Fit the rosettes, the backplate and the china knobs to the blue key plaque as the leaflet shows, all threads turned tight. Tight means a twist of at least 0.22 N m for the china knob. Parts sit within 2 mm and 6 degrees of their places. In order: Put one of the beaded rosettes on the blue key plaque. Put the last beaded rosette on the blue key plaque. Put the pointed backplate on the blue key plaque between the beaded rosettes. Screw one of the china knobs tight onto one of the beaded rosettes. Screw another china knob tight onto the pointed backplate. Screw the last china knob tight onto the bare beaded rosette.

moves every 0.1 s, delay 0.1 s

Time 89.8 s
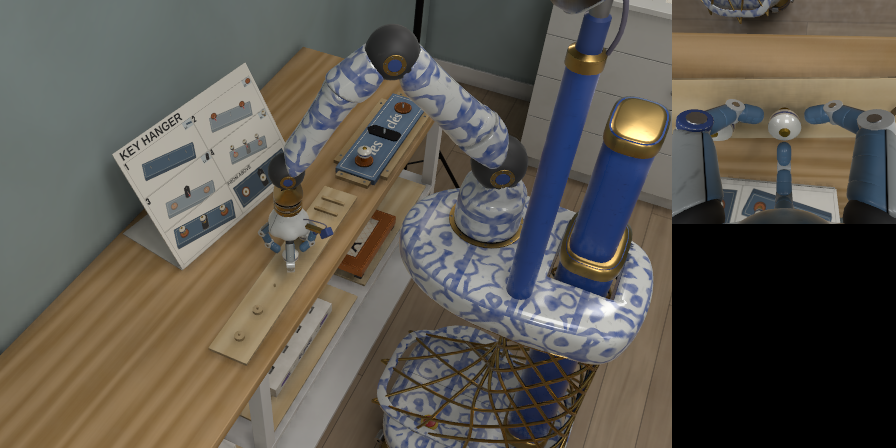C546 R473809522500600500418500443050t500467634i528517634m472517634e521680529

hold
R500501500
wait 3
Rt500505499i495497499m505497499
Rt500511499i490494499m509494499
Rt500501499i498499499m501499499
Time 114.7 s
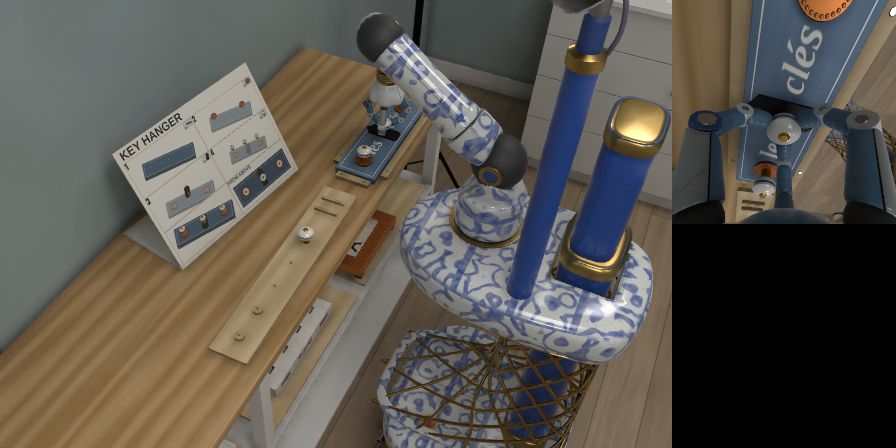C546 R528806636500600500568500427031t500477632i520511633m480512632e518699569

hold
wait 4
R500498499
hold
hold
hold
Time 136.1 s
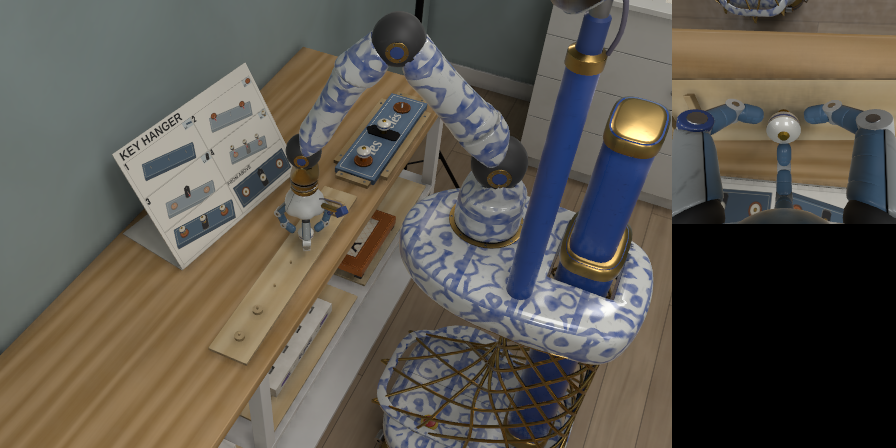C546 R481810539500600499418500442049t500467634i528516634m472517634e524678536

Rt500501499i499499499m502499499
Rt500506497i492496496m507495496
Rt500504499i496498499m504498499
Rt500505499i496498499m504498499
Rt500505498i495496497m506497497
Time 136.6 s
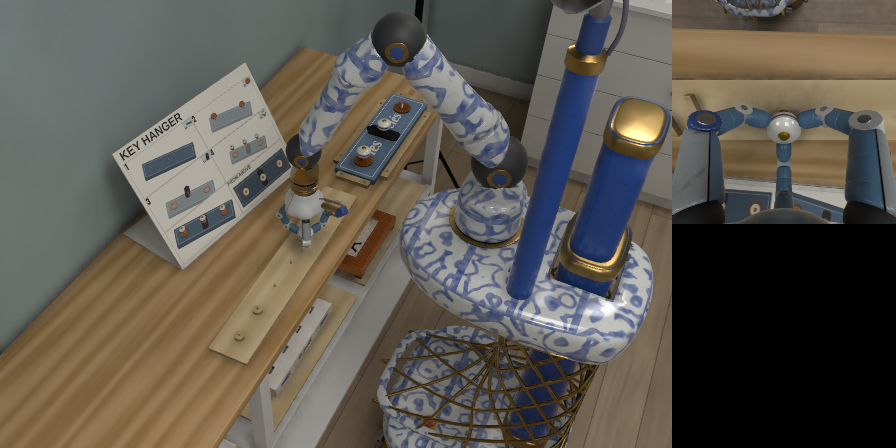C546 R481810539500600499418500442032t500476632i521512632m479512632e524678536

Rt500507497i491494495m509495495
Rm508495495
hold
hold
R500492500501500500500i492495495
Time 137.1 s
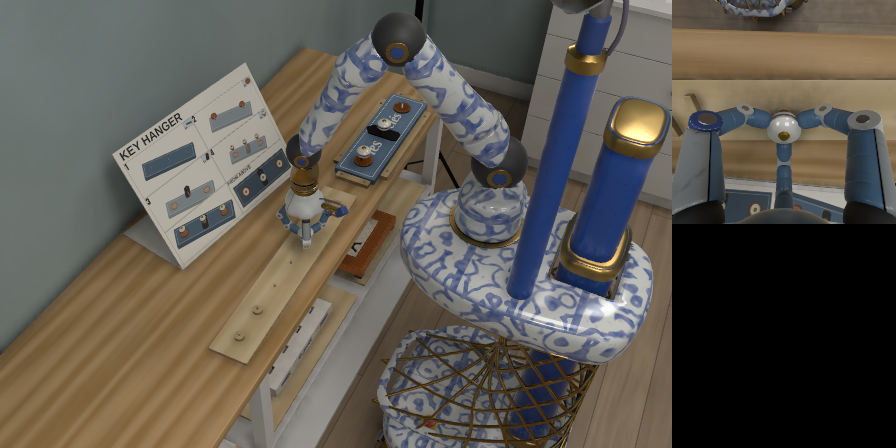C546 R481810539500600499418500442031t500477632i520512632m480512631e524678536

R500483501t500507496
R501471502500498500500
R503464506500495500500
R509464516500491500500
R514471528500488499500
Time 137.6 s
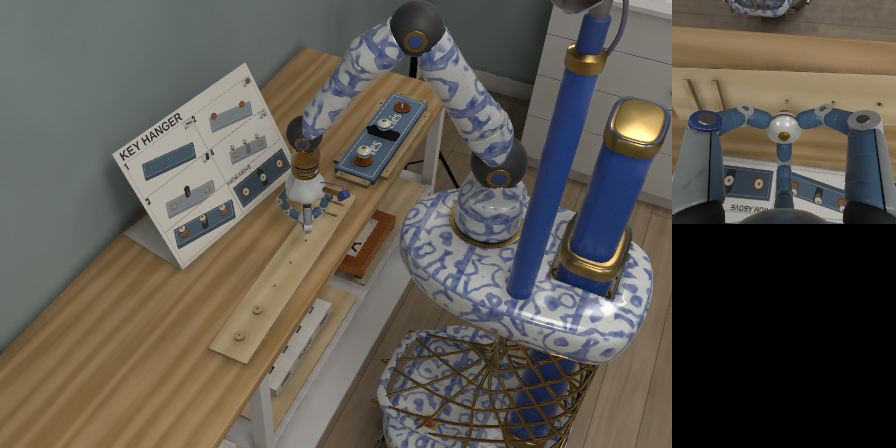C546 R482797541499600500421500438030t500477632i520512632m480512631e532672536

R521482542500487499500
R527492552500488499500
R530497558500488499500
R530499559501487499500
R530500559501487500500
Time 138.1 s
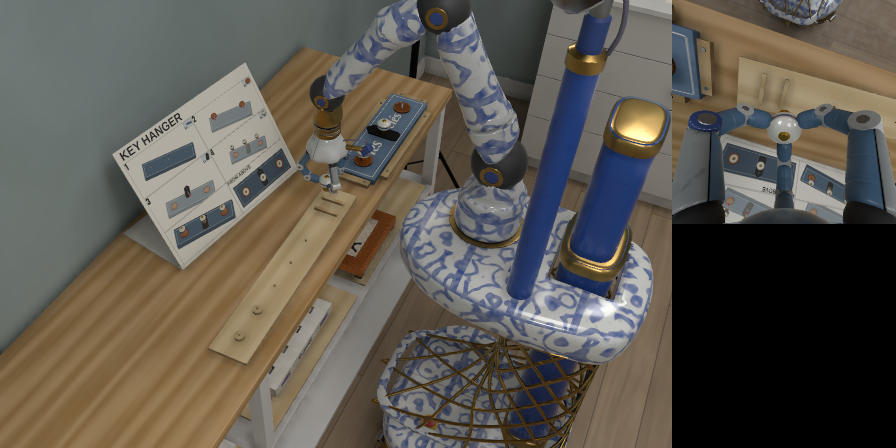C546 R494790566500600500437500422030t500477632i520512632m480512631e544667545

R530500558501487500500
R531499559501487499500
R531499559501487499500
R530500558501488500500e508506524
R530500558501488500500e508508524
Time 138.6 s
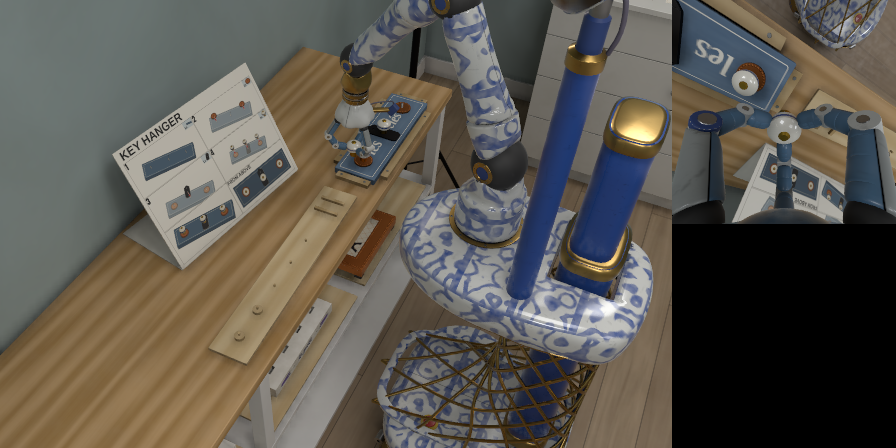C546 R509790596500600500458500409030t500477632i520512632m480512631e551668558

R530499558501487499500
R531499559501487499500
R531499558501487500500
R530500558501487500500
R530500558501487500500
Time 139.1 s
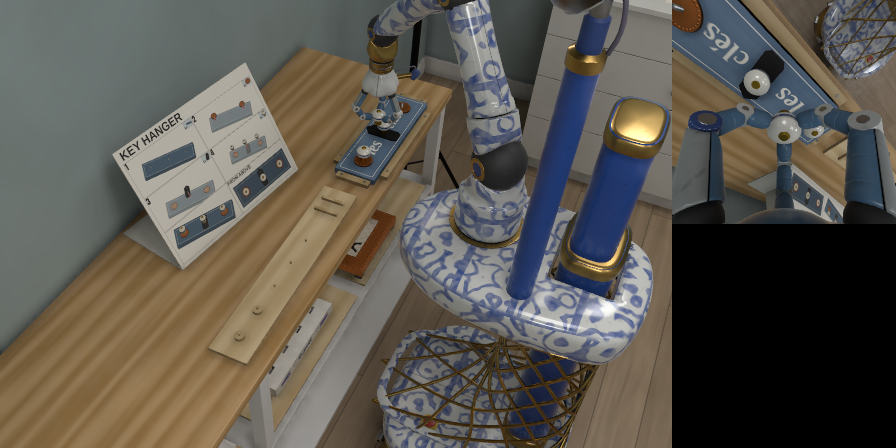C546 R525790627500600500480500402030t500477632i520512632m480512631e556674573

R530500558501488500500
R530501558501488500500
R528504555501487500500
R523511545501487500500
R516518532501488500500e512526524
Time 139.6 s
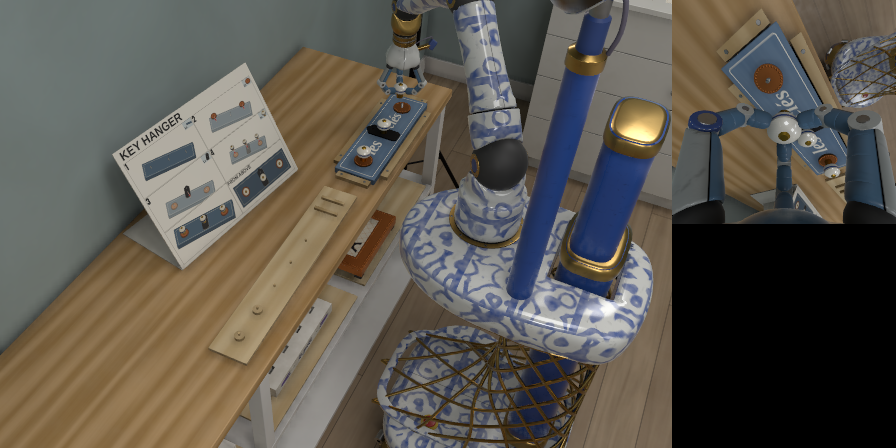C546 R540791657500600499503499400030t500477632i520512632m480512631e564686590

R508520517501490499500e512519517
R502518506501493500500e511512511
R499512500501496500500e508506506
R499507499e506504503
R500503499e505502502
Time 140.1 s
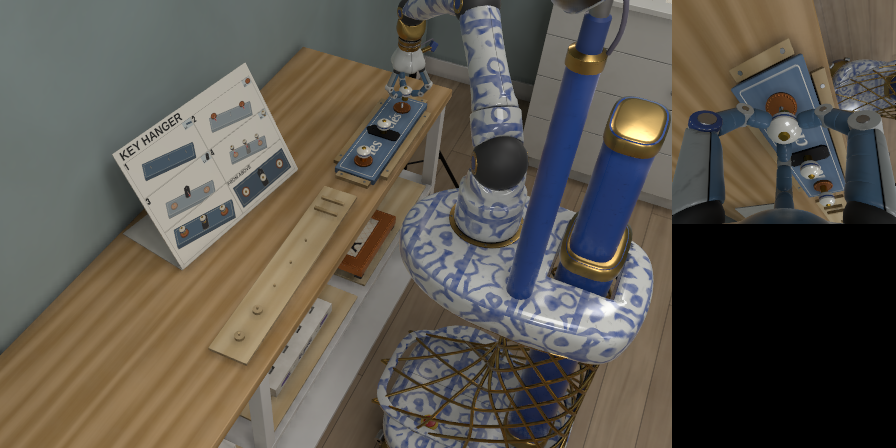C546 R543800663501600500516500401030t500477632i520512632m480512631e569696599

R500502500i492496496m507496497e504502501
hold
hold
hold
hold
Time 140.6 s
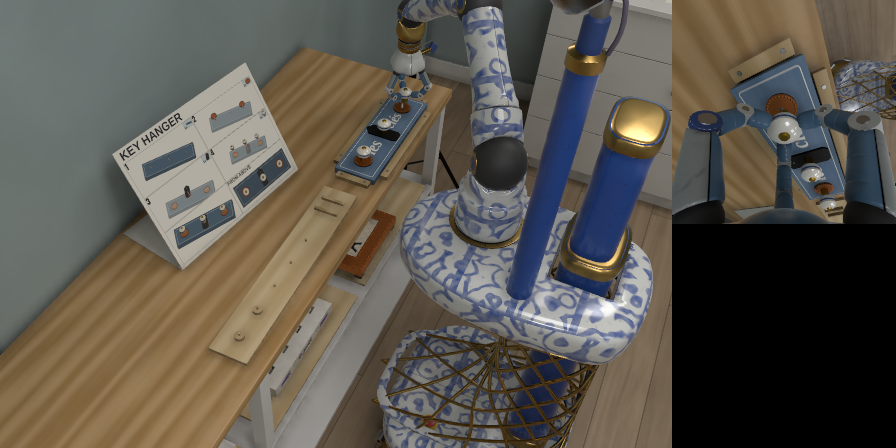C546 R543801663500600500516500401031t500477632i520513632m480512632e571697599

R499500500
R497500500
R495501501
R496502501m508496496
R498503500
R500504500
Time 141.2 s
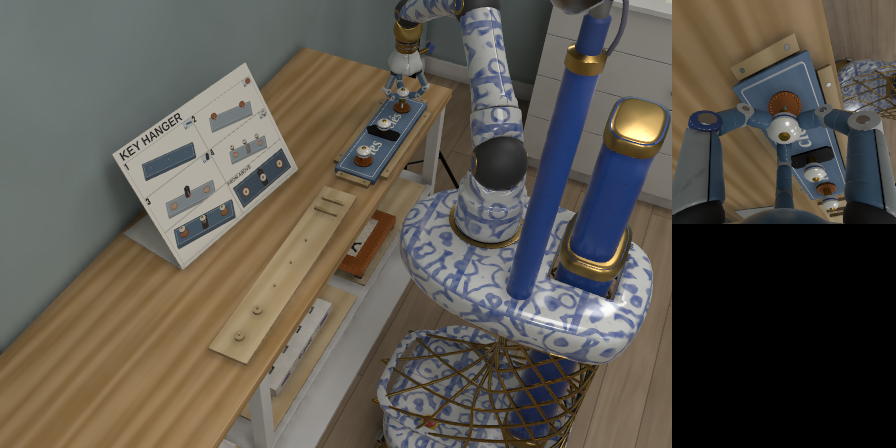C546 R541801664500600500516500401031t500477632i520513632m480512632e570697600

R500505500
R500505500
R500505500
R500505500
R500505500
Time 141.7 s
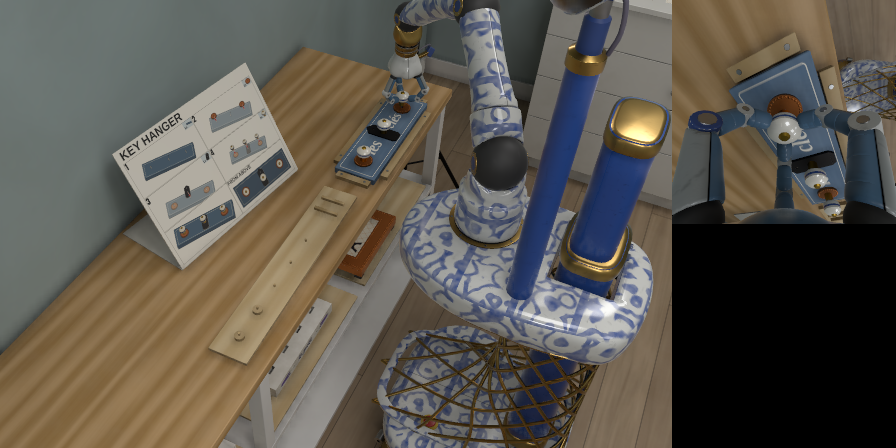C546 R541804664500600500516500401031t500477632i520513632m480512632e570699601

R500503500
hold
hold
R499500500500505500500
R499501500500518500500
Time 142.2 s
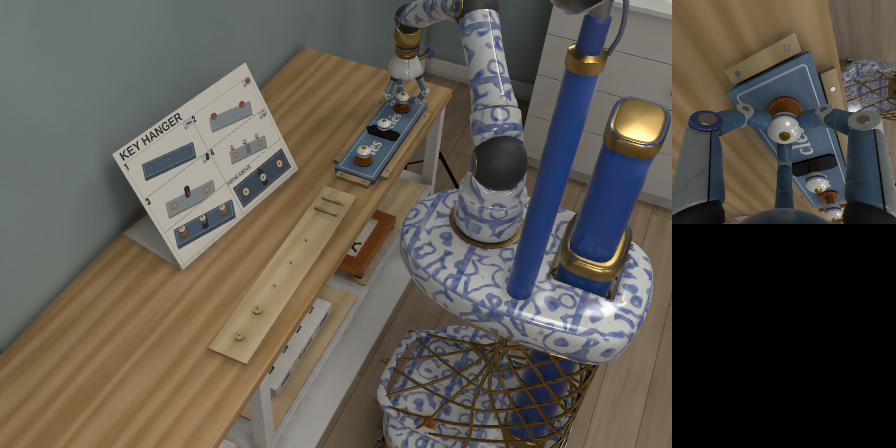C546 R541805664500600500516500401031t500477632i520513632m480512632e570699601

R499501500500532500500
R500500500501545500500
R500500500501553500500
R499500499500556501500
R499500499500557501500
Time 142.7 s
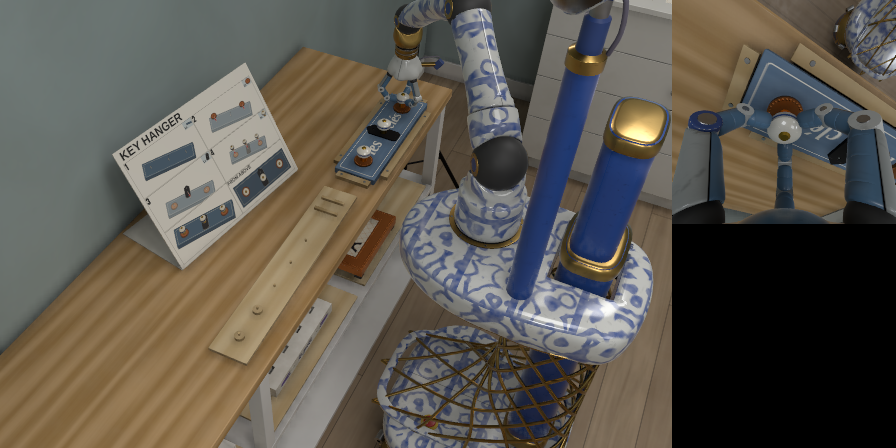C546 R541805664500600500447501415031t500477632i521512632m481512631e565698600

R499500500500557500500
R499500500500556500500
R499500500500556500500
R499500499500556500500
R499501499500556500500
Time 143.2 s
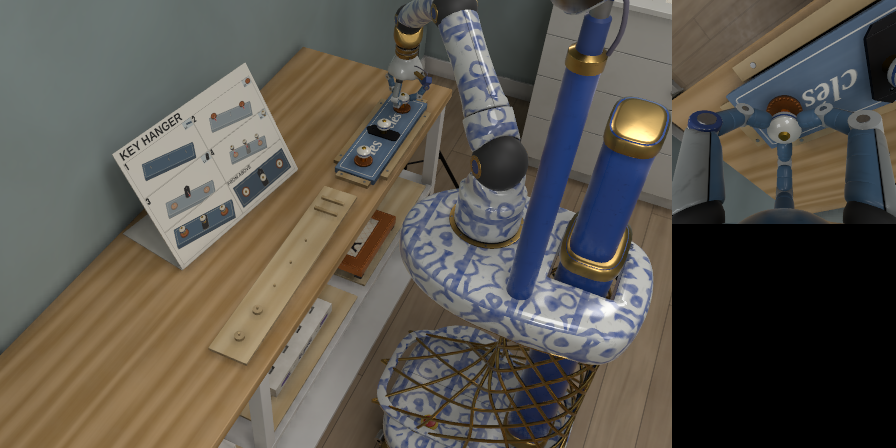C546 R541805664500600500400500502031t500477632i521512632m481512632e558698598

R499501500501556501500
R499500500501556501500
R499500500500557500500
R499501500500557500500
R499501500500556501500
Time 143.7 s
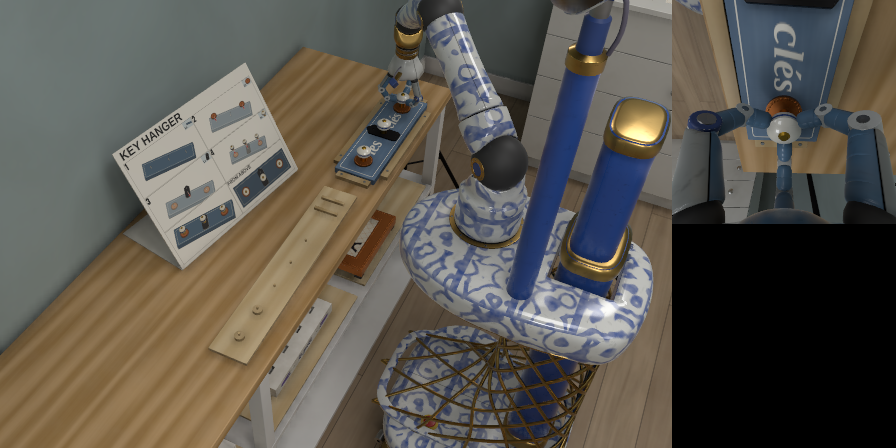C546 R542806664500600500450500587031t500477632i520512632m480512632e550699596

R499501500500556501500
R499501500500556500500m507495495
R498501500500556500500
R499501501501556501500
R499500501501557501500
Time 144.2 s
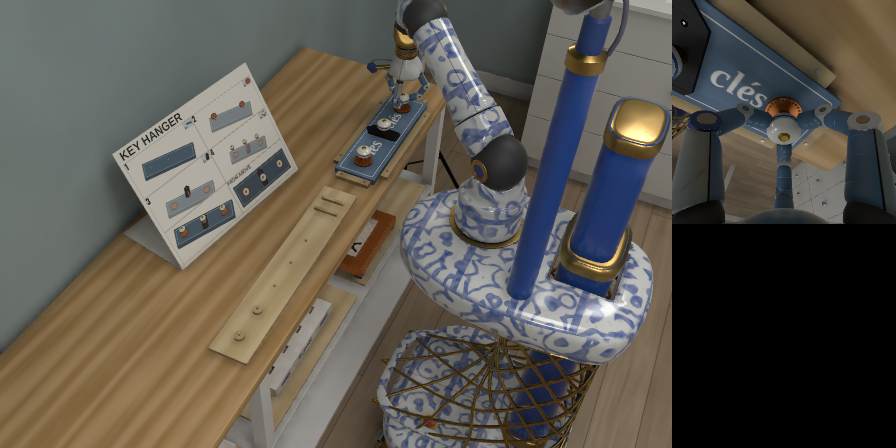C546 R542806664500600500547500588031t500477632i520512632m480512631e543702594

R499500500500557500500
R499501500500556500500
R499501501500556500500
R499500501500556501500
R499500500500556501500
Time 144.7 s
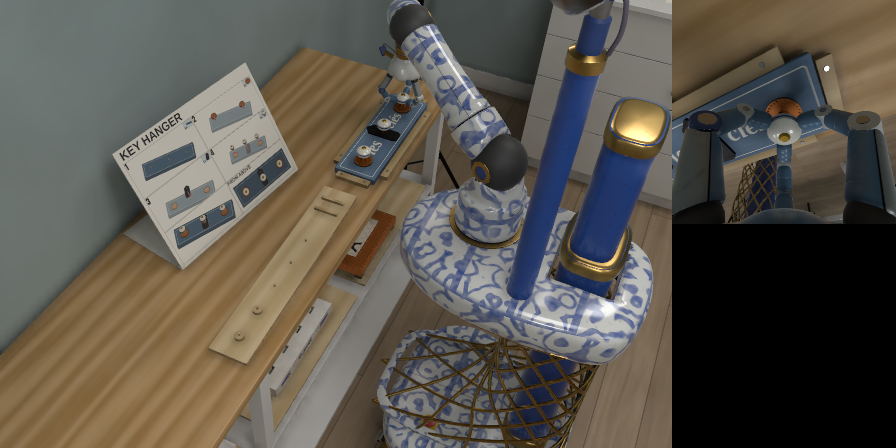C546 R542806664500600500600500505031t500477632i520513632m479512631e536706592

R500501500501557500500
R500501500500557500500
R500501500500556500500
R500501500500547500500
R500501500500527500500
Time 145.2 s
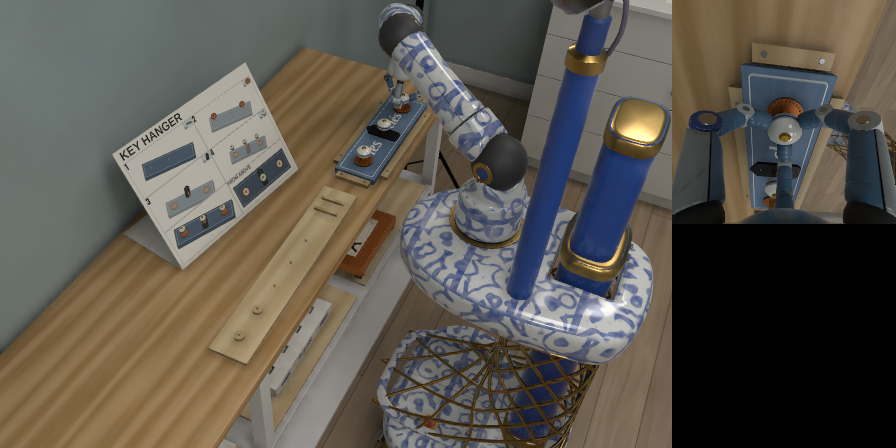C546 R542806664500600500557500418031t500478632i520513632m480512631e531710591

hold
R499501500500501500500
hold
hold
R500500500500500500500
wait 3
R500501500500499500500t500504498i494497497m505496498
R501501500500496500500t500501499i498499499m502499499
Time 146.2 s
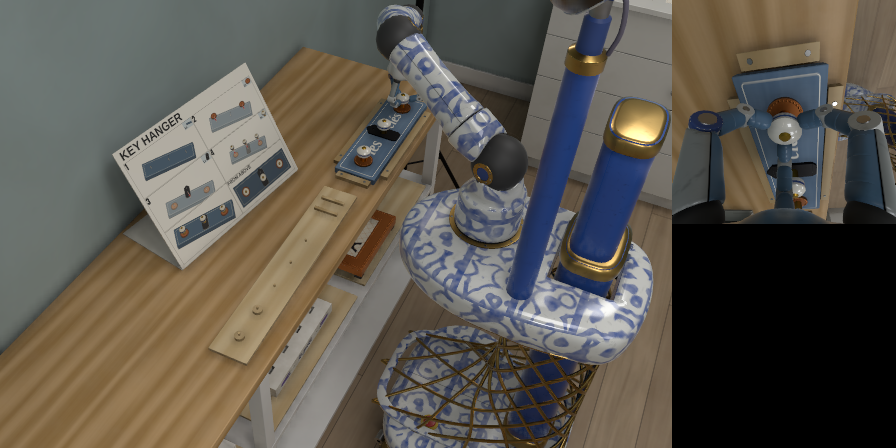C546 R542806664500600500544500410031t500478632i520513632m480512631e529711590

R501501500500485500500t500499500i501500500m499500500
R501501500500473500500t500499500i501500500m499501500
R500501500500458499500t500498500i502501500m499501500
R500500500500446499500t500498500i502501500m499501500
R500500500500440499500m499501500
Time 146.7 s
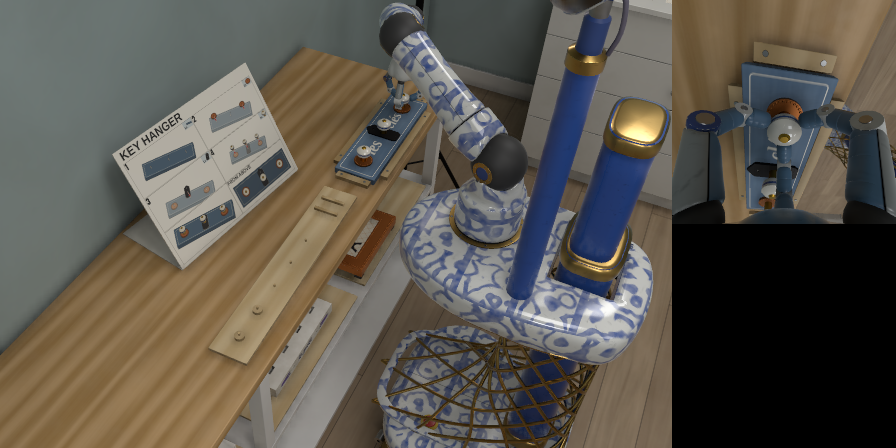C546 R542806664501600500574500433034t500475632i521514632m478513631e532709591

R500499500499439500500i501500500
R501499500499439500500t500499500
R501499501500439500500m500500501
R500500500500439499500t500498501i501500501m499500501
R499499500500439499500
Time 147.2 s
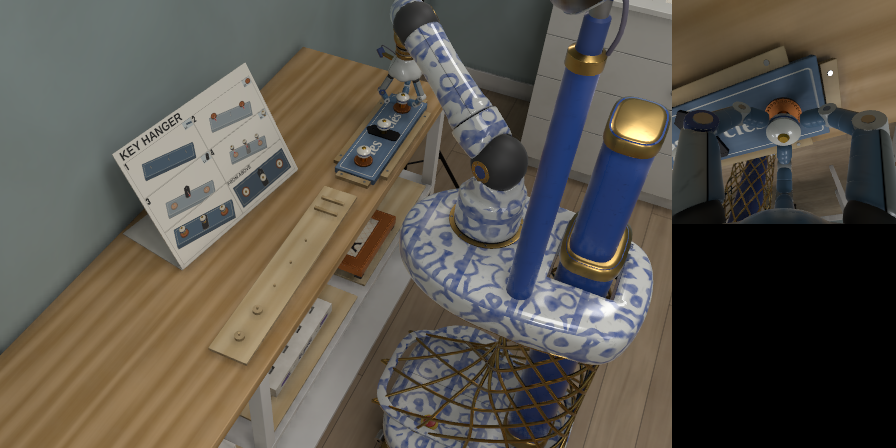C546 R542806664500600500594500535037t500474632i523514632m477514631e539704593

R500499500500439499500
R501499500499440500500e513495504
R500500500499440500500
R499500500500440499500
R500500500500439499500
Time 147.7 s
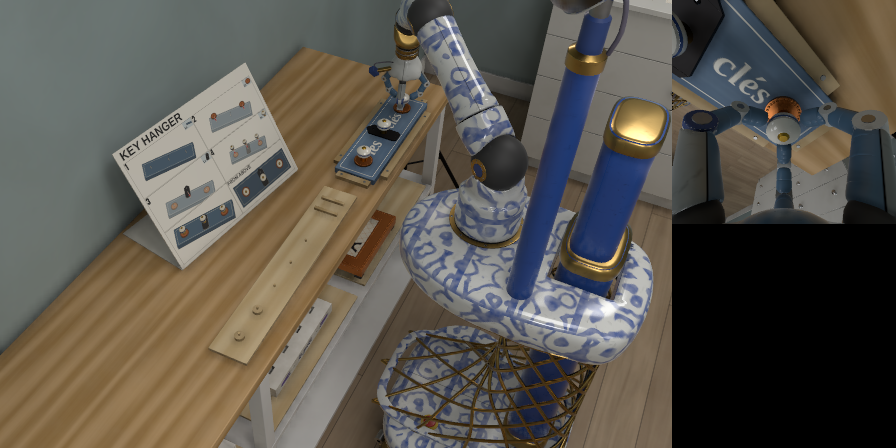C546 R541806664500600500510500599039t500472633i524514633m476514632e546701595

R500500500499439499500
R500500500499439500500
R500500500500440500500
R501499500500440500500
R500499499500440499500
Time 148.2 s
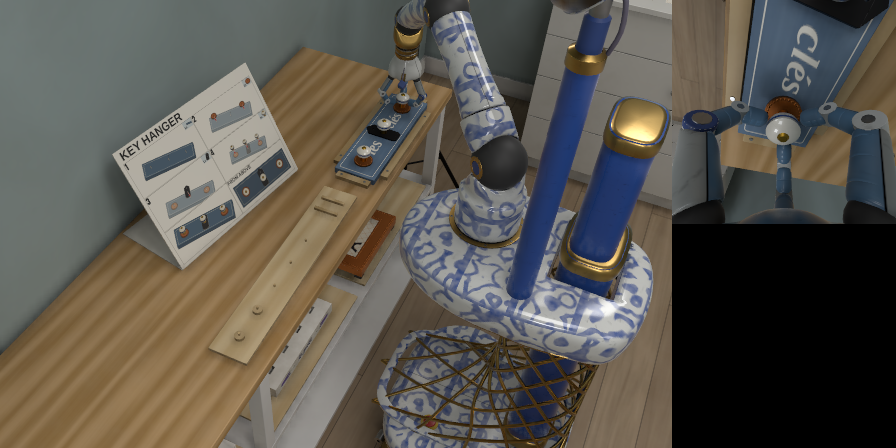C546 R541806664500600500416500554039t500472633i524514633m476514632e555699597

R500500500500439499500
R500500500500439499500
R500500500499439499500
R500499499499440499500
R500500499500440500500
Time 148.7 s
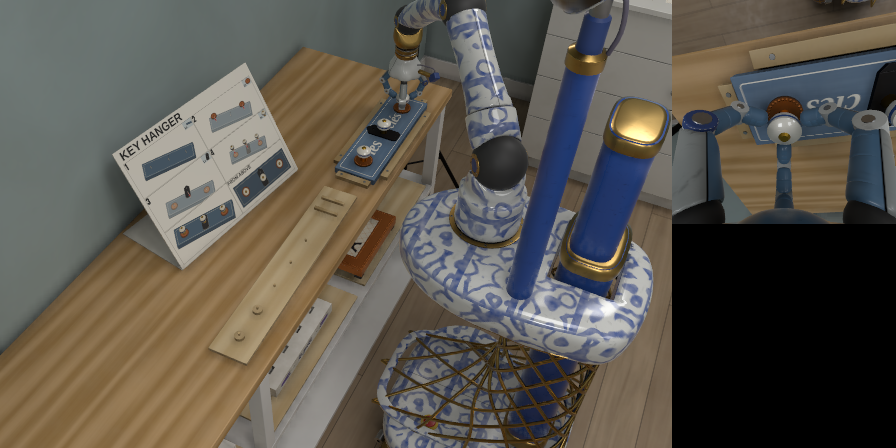C546 R541806664501600500414501448039t500472633i524514633m476514632e563699599

R500500500500439500500
R500500500500439500500
R500500500500444500500
R500500500500464500500
hold
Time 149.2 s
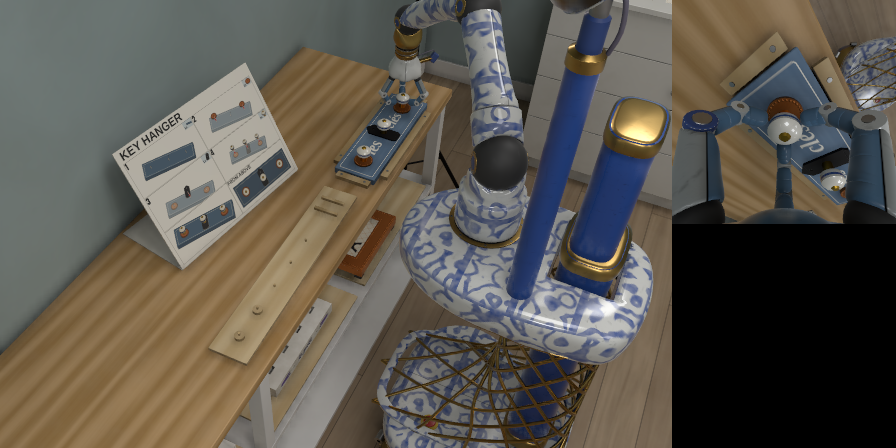C546 R541806664500600500505500400039t500472633i524514633m476514632e572700602

R500500500500498500500
hold
hold
R500499499500501500500t500503500i498498500m502499501
R500498499500504500500t500506500i496497500m504498501
R501498499500513500500i496497500
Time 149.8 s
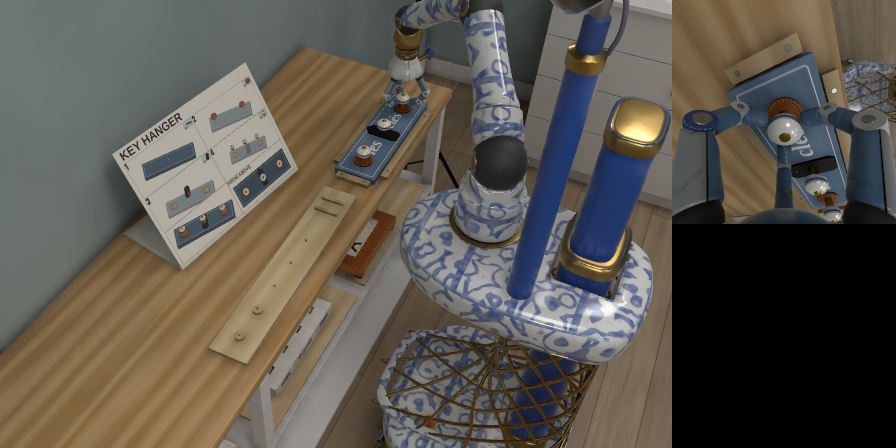C546 R541806664500600500517500401039t500473633i524514633m477514632e573700602

R501499500500524500500t500501499i498499499m502499499
R500500500500540500500t500502498i495498497m504497497
R500500500500554500500t500505496i492496495m507496495
R500499500500560500500t500506497i492496495m507495495
R500499500500561501500
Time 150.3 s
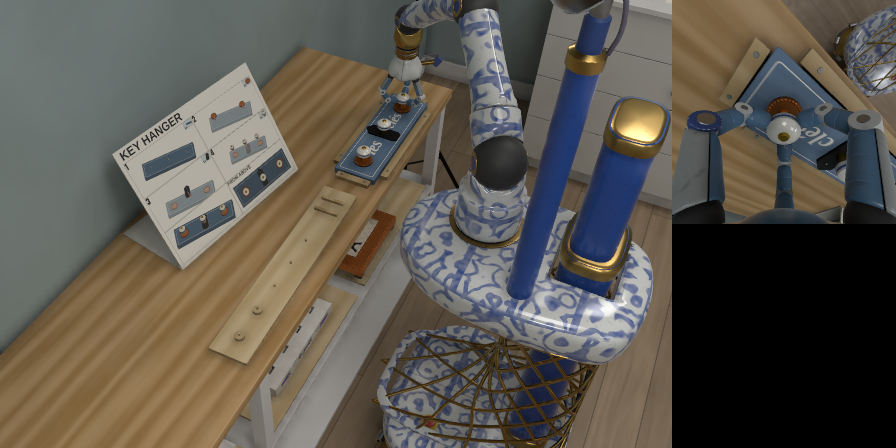C546 R541806664500600500462500407032t500476632i521511632m480512632e569699601

R500499500501561501500
R500499500500561500500
R500498500500561500500
R500498500500561500500
R500499500500561501500e480501494
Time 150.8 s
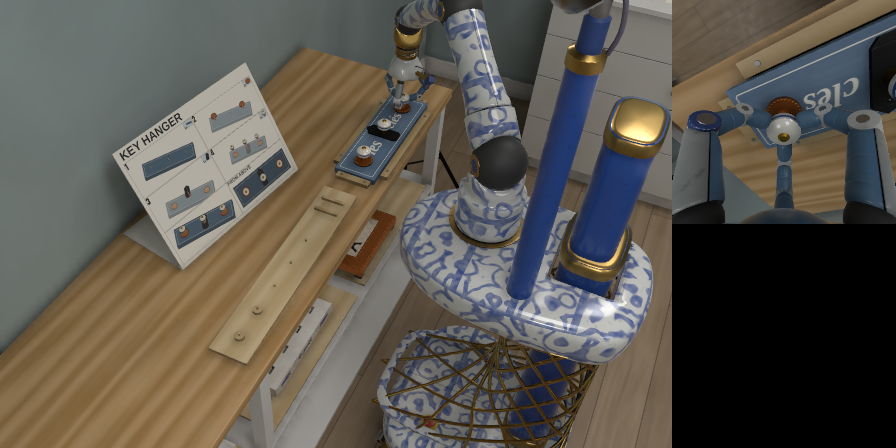C546 R541806664500600500400500493031t500476632i521511632m480512632e560698598

R500499500500561501500
R500498500501561500500
R501498500501561500500
R500499500501561501500
R500499500500561501500
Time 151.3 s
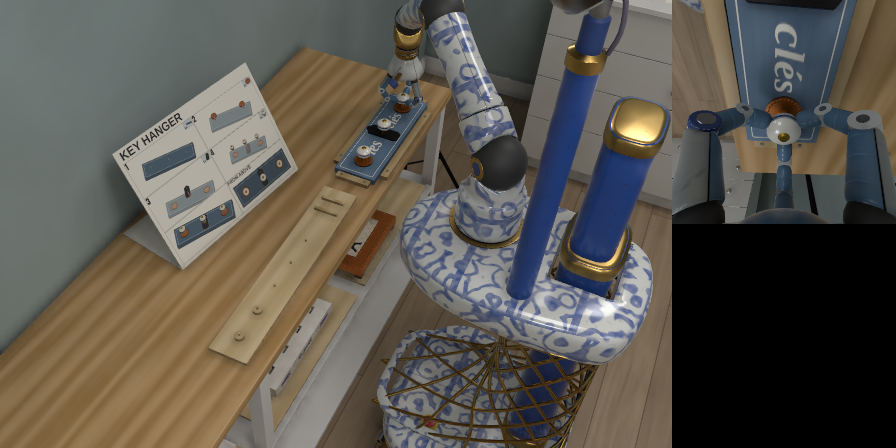C546 R542806664501600500449500586031t500477632i521511632m480512632e551699596

R500499500500561501500
R500498500500561500500
R501498500501561500500
R501499500501561500500i492498496m506494496
R500499500501562501500
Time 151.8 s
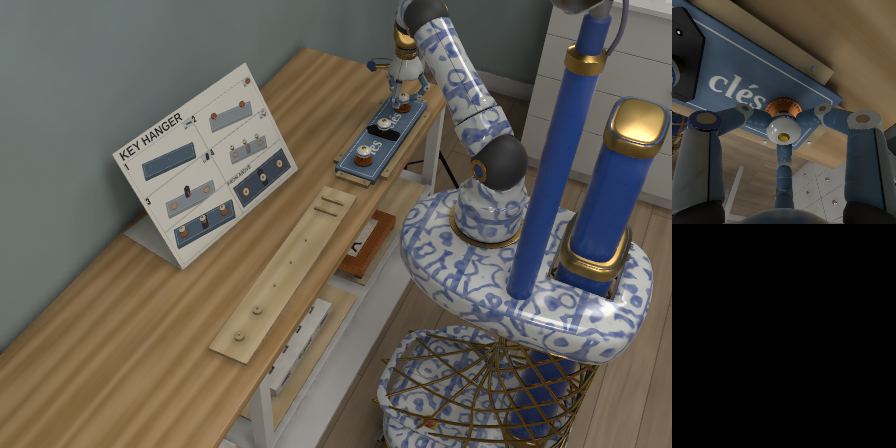C546 R542806664501600500555500584031t500477632i521511632m480512632e543702594

R500499500501561501500
R500499499500561501500
R500498499500561500500
R500498500500561500500
R500499500501561500500
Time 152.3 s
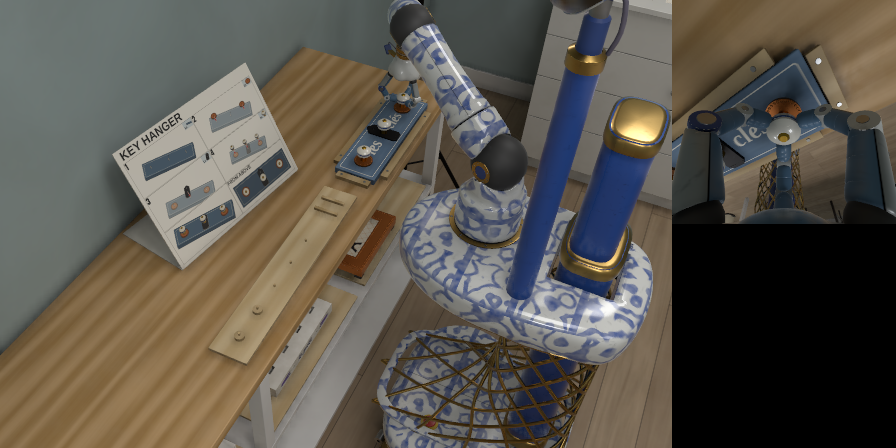C546 R542806664500600500599500488031t500477632i520512632m479512632e536706592

R500499500501561500500
R500499500500557501500
R500498500500537501500e491508497
hold
R500499499500502499500t500503498i495497497m506496497
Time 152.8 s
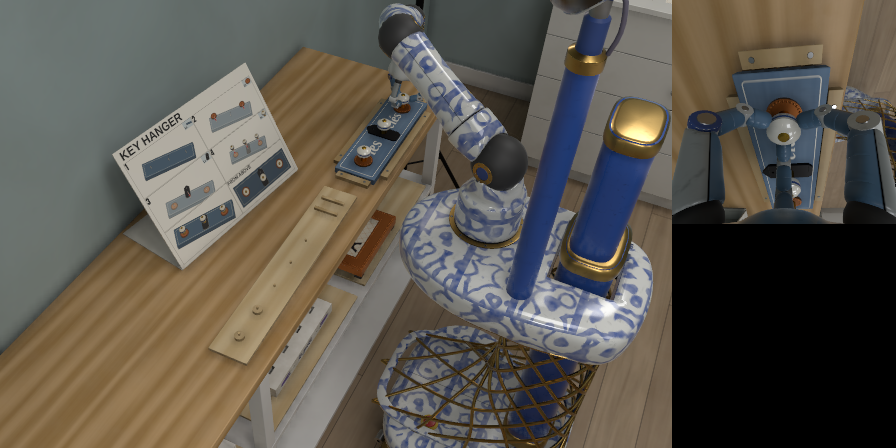C546 R542806664500600500545500411031t500477632i520512632m479512632e530711590

Rt500502498i496497497m504497497
hold
R500498500
Ri496498498m504497498
Rt500502499i498499499m502498499
R500498500500498500500t500500501i500499500m501500500
R500499500500491500500t500499500i501500500m499500500
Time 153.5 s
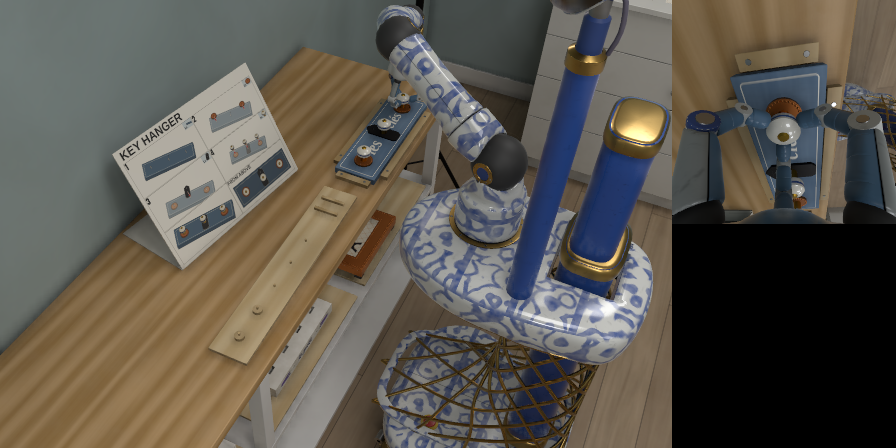C546 R542806664500600500544500410032t500476632i520512632m479512632e529711590

R500499500500480500500t500498500i501501500m499501500
R500499500500466500500t500497499i502501499m498501499
R500499500500451499500
R500500500500442499500
R500500499500439499500i501501500
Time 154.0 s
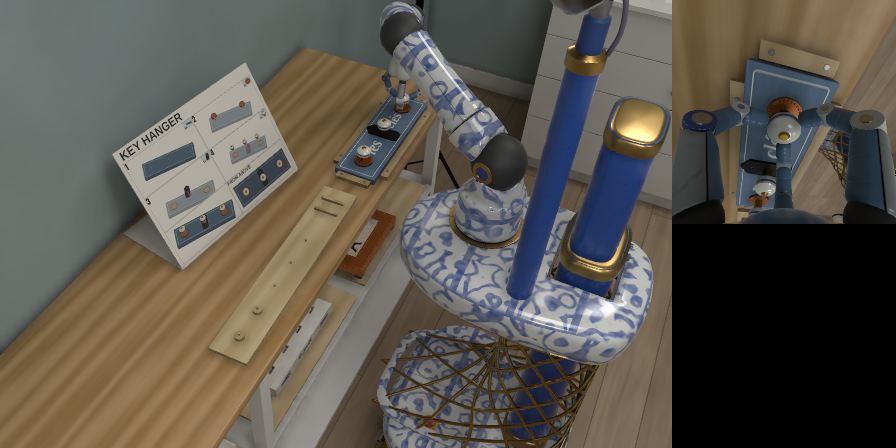C546 R542806664500600500580500440037t500472632i523513632m477513632e532709591

R501500500500439500500t500500501i501501501m500501501
R500500500499439500500
R500499500499440499500
R500499500500440499500
R500499500500439500500
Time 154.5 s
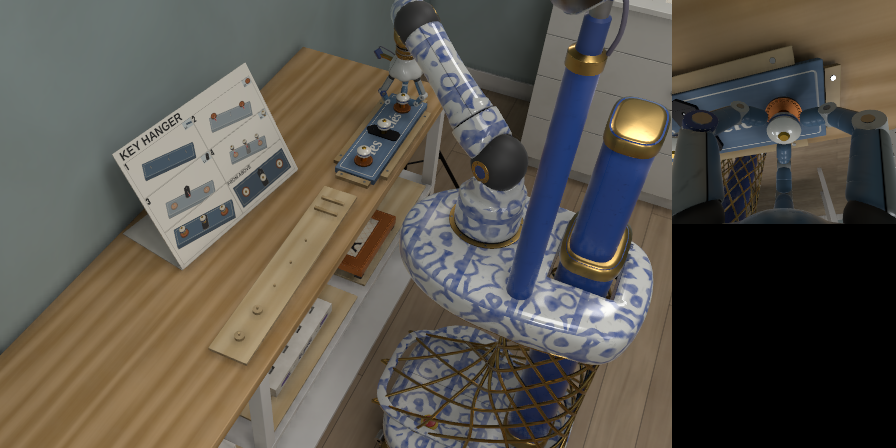C546 R542806664501600500589499545039t500472633i524514632m476514633e539704593

R500500500500439500500
R500500500499440499500
R500500500499440499500
R500499500499439500500
R500499500500439500500
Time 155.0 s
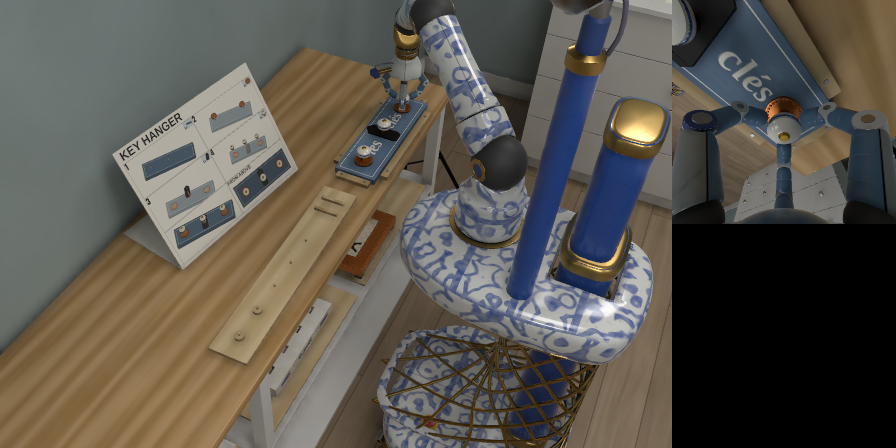C546 R542806664501600500500500600039t500472633i524514633m476514633e547700595

R500500500500439499500
R500500500500440499500
R500500500499440500500e514499504
R500500499499439500500
R500500499500439499500
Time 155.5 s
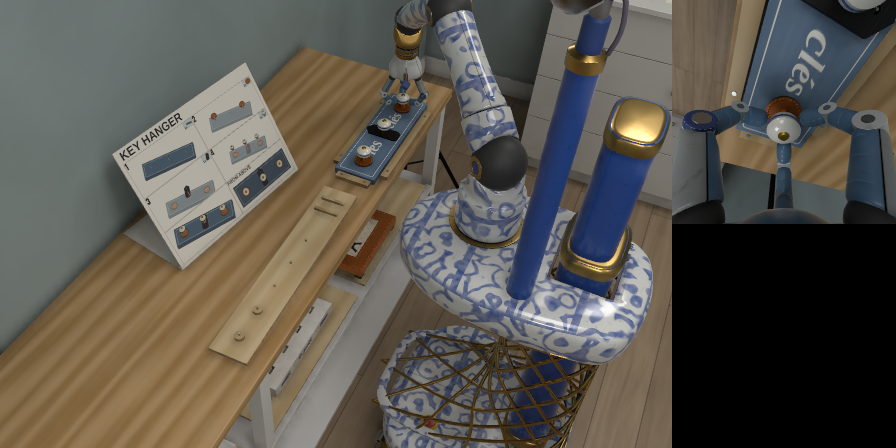C546 R542806664500600500411500545039t500472633i524514633m476514633e556698597

R500500500500439499500
R500500500500440499500
R500500500499440500500
R500500499499439500500
R500500500500439500500
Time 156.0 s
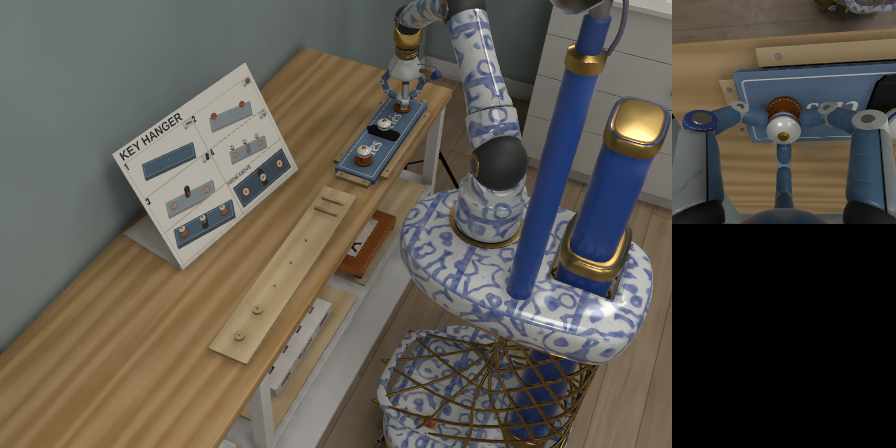C546 R541806664500600500420500440039t500472633i524514633m476514633e564698600

R500500500500439500500
R500500500500440500500
R500500500500453500500
R500500499500476500500
hold
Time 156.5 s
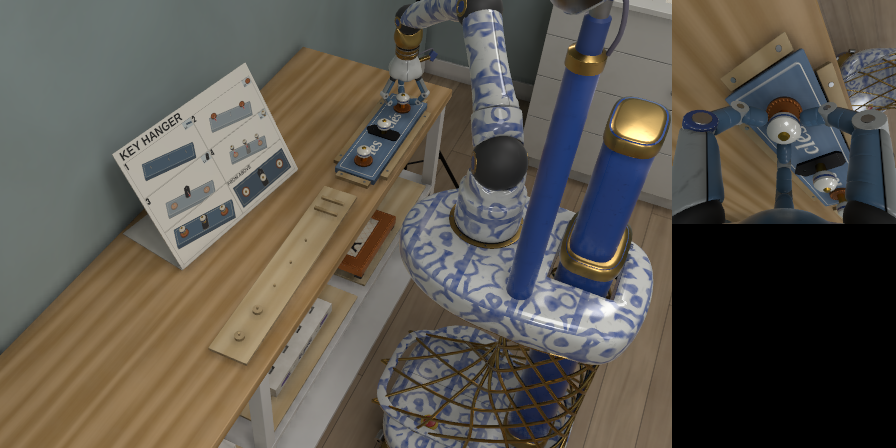C546 R541806664500600500511500401039t500472633i524514633m476514633e572700602

hold
hold
R500500500500501500500t500505500i496497500m504497500
R500500500500504500500
R500499500500513500500t500505500i496498500m504498500
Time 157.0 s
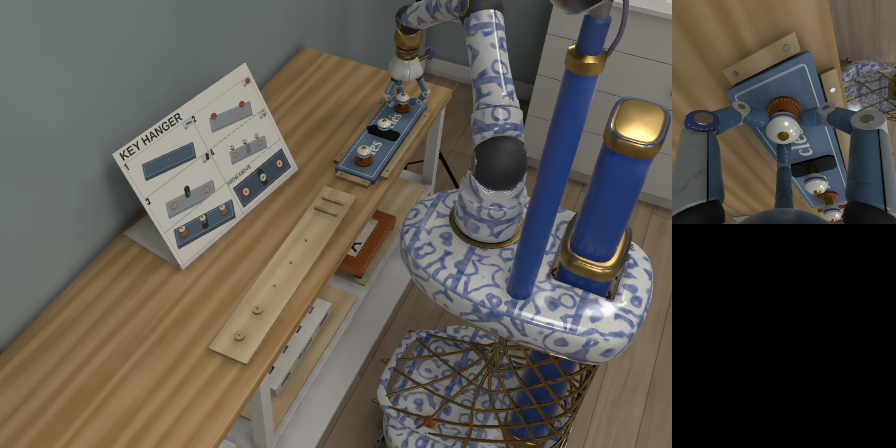C546 R541806664500600500516500401035t500474633i522513633m478513633e573700602

R500499500500524500500t500501498i498499498m502499498
R500500500500540500500t500503497i495497496m505497496
R500500500500554500500t500504497i494497496
R500499500501560500500i493497496m505496496
R500499500501561500500t500505498m506496496
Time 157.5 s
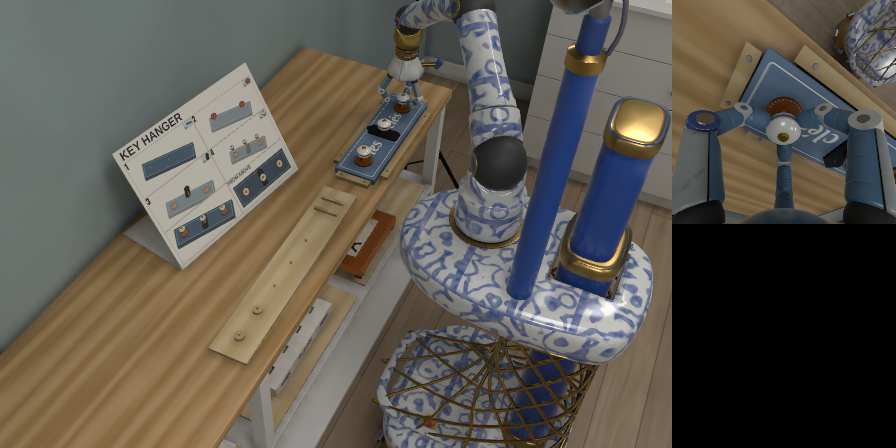C546 R541806664500600500452500412032t500475632i521511632m480512632e568699601

R500499500500561501500i493497496m506495496
R500498500500561501500
R500498500500561500500
R500498500500561500500i493496496
R500499500500561501500
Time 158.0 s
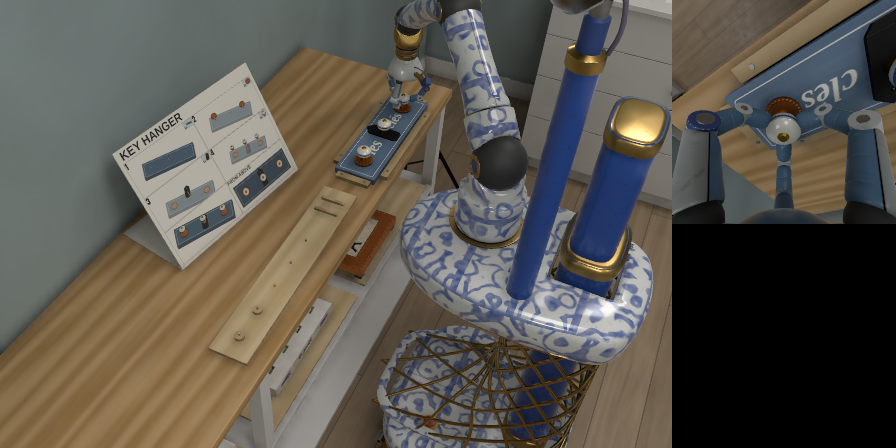C546 R541806664501600500400501504031t500476632i520512632m480512632e560698598

R500499500501561501500
R500498500501561500500e480501494
R500498499500561500500
R500499499500561501500
R501499500501561501500
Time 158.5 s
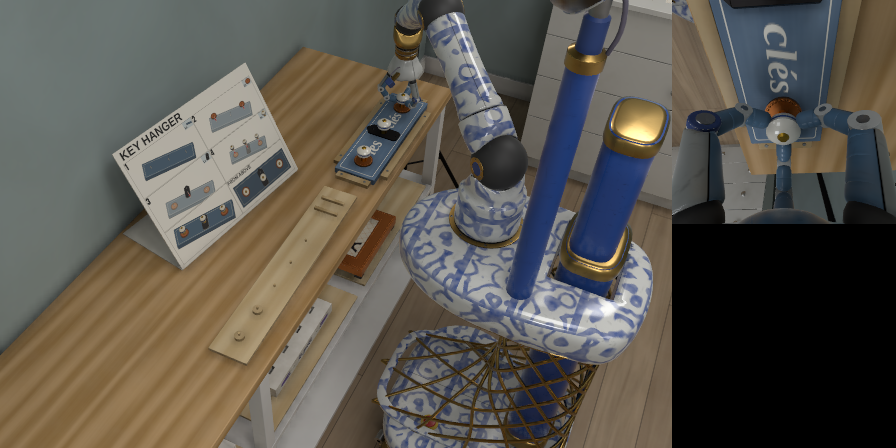C546 R542806664500600500459500591031t500476632i520511632m480512632e551699596

R500499500501561500500
R500498500500561500500
R500498500500561501500
R501499500501561501500
R500499499501561500500
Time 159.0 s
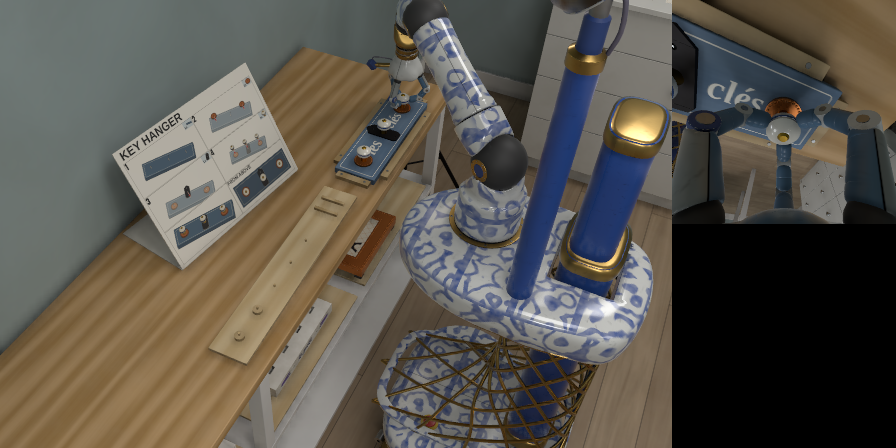C546 R542806664500600500564500577031t500476632i520511632m480512632e543702594

R500499499501561500500
R500499500501561500500
R500498500500561501500e484510495
R500498500500561501500
R500498500501561500500
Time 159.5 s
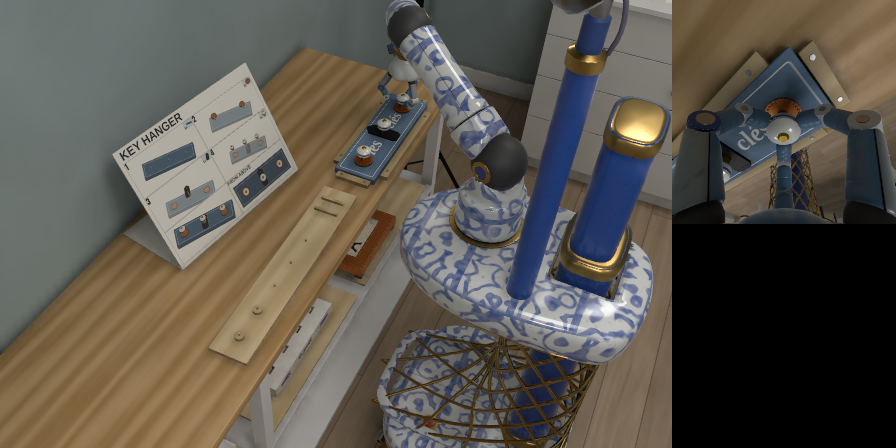C546 R542806664500600500597500477031t500476632i520511632m480512632e535706592

R500499500501561500500
R500499500500557500500
R500499500500537500500
R500499500500515500500
hold
